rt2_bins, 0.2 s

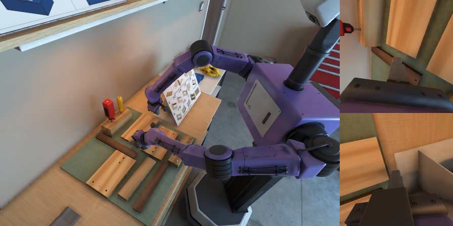R 522 -324 65, -16 -25 -96, -52 -80 30, 0. L 665 -96 63, 59 -39 -71, -59 38 -71, 0. Base. Camera 577 497 874, -12 -71 -70, -99 8 9

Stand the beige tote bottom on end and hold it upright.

0 128 128 124 128 128 128 255 128 128 124 128 128 128 255 128 128 128
